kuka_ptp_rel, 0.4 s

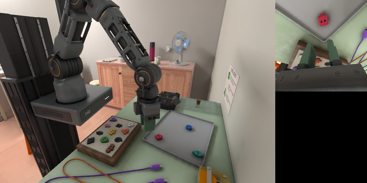R joints 11 31 111 -1 38 -45, 478 -80 69, 0 -1 -100, 57 -82 0, 30. Torso joints 468. Base. Camera 586 -482 377, -31 87 -39, 94 33 -2

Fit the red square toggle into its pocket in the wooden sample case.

PTP_REL {A1 -2.08, A2 6.29, A3 -7.80, A4 0.13, A5 1.37, A6 -2.49}
